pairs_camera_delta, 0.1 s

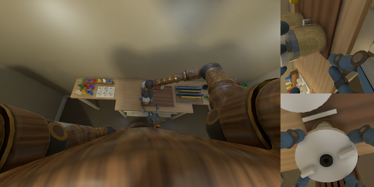R 76 37 1039, 0 40 92, 47 81 -35, 108, tips 0 -66 178, 63 0 178, 0 62 178, -64 -1 178. L 111 202 1029, -17 -43 89, 79 47 38, 97, tips 0 17 179, 100 0 179, 0 -100 179, -17 0 179. Camera 1131, 0 -40 -92

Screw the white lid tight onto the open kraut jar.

R: position x=-1 y=+2 z=+1 rotation rx=+0.0 ry=+6.3 rz=+14.7 grip=-15 thumb thumb_x=+0 thumb_y=+17 thumb_z=-3 index index_x=-29 index_y=+2 index_z=-7 middle middle_x=+0 middle_y=-27 middle_z=-7 ring ring_x=+29 ring_y=+1 ring_z=-7 | L: position x=+0 y=+0 z=+0 thumb thumb_x=+0 thumb_y=+0 thumb_z=+0 index index_x=+1 index_y=+0 index_z=+0 middle middle_x=+0 middle_y=-1 middle_z=+0 ring ring_x=+0 ring_y=+0 ring_z=+0
